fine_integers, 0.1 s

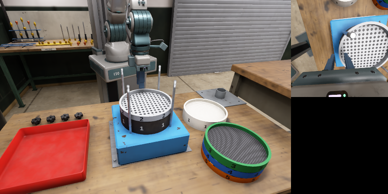R 451 -83 194, 0 -1 -100, 94 -33 0, 30. Base. Camera 943 -386 461, -72 48 -50, 55 83 1
45111,-8323,19352,25602,18152,-88,2980,0,0,0

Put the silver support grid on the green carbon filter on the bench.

45114,-8318,17445,25599,18155,-88,2980,-6,0,-3
